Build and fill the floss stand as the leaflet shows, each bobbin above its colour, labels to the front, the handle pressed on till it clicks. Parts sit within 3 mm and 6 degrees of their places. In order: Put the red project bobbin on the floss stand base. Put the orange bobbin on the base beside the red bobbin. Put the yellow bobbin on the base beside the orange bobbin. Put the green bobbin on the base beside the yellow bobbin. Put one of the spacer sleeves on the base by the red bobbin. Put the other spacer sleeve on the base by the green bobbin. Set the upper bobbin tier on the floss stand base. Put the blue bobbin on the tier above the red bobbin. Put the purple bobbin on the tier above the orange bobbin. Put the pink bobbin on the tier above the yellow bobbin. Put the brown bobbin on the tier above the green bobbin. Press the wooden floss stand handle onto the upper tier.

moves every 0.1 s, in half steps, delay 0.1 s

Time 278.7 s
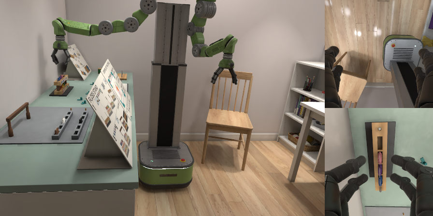C520 R324577675497600499599503516040t518472647i518528647m482528647r482472647e403514680 L603585637500600499401500486126t518574647i518426647m482426647r482574647e570545701

B529500500
B535500500
B541500500
B546500500
B551500500
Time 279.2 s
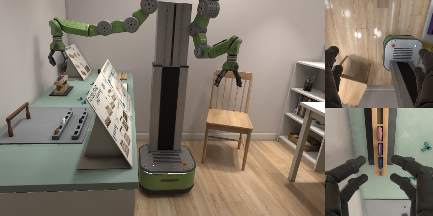C520 R327577654497600500599503516040t518472647i518528647m482528647r482472647e406514661 L606586617500600500401500486126t518574647i518426647m482426647r482574647e572545682

B555500500
R504498497 B558500500
B561500500
B563500499
B564500499
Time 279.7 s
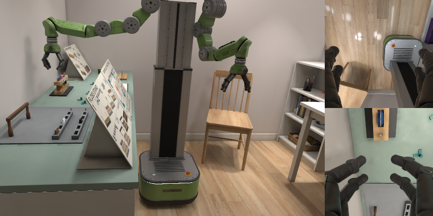C520 R331577623497600500599503516040t518472647i518528647m482528647r482472647e410514630 L610586585500600500401500486126t518574647i518426647m482426647r482574647e576545651

B563500500
B563500500
B561500500
B559501500
B555501500
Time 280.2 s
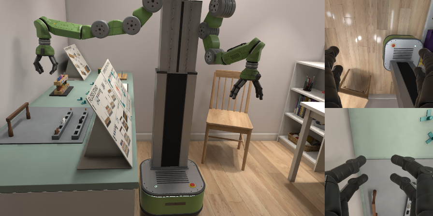C520 R336577590497600500599503516040t518472647i518528647m482528647r482472647e415514597 L615586552500600500401500486126t518574647i518426647m482426647r482574647e581544618

B552500500
B547500500
B541500500
B535500500
B529500500
